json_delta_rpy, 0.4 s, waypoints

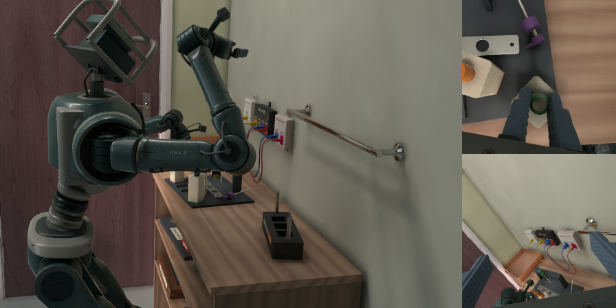R 370 -66 607, 61 79 -7, 74 -60 -31, 110. L 397 350 127, 43 -10 -90, -23 -97 0, 20. Base. Camera -46 -1569 689, 28 93 -24, 96 -27 5

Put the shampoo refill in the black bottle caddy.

{"left": {"position": {"x": 1.0, "y": -2.2, "z": 18.9}, "rotation": {"roll": 0.1, "pitch": 0.0, "yaw": 0.1}, "grip": 0.15}, "base": {"forward": -0.1, "left": 0.1, "turn_left": 0.0}}
